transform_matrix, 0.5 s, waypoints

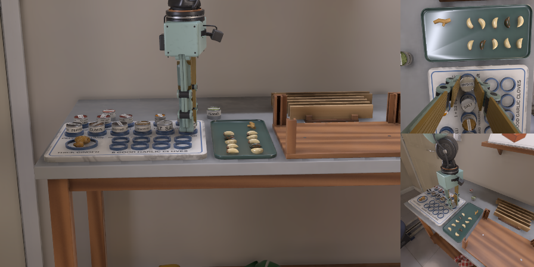R 496 -734 46, 0 -1 -100, -98 17 0, 37. Camera -1025 -741 472, 96 -1 -29, -2 -100 -1
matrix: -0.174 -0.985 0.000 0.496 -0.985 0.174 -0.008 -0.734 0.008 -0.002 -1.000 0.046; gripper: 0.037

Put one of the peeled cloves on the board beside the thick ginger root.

matrix: -0.174 -0.985 0.001 0.496 -0.985 0.174 -0.007 -0.734 0.007 -0.002 -1.000 0.056; gripper: 0.044
